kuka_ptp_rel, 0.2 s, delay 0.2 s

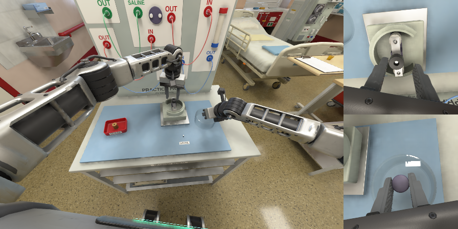R joints 59 42 -81 98 -141 51 45, 545 -135 80, 57 23 -79, 37 -93 0, 26. L joints 82 4 -85 43 -99 87 -147, 580 54 149, 0 0 -100, 11 99 0, 44. Torso joints 463. Base. Head 6 48. Camera 118 8 534, 66 7 -75, 11 -99 0

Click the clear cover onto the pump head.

R: PTP_REL {A1 1.00, A2 0.56, A3 0.54, A4 1.38, A5 1.14, A6 1.41, A7 -0.26}
R: GRIP(16.8)
L: PTP_REL {A1 -0.31, A2 4.92, A3 0.92, A4 5.89, A5 -0.26, A6 1.16, A7 21.97}
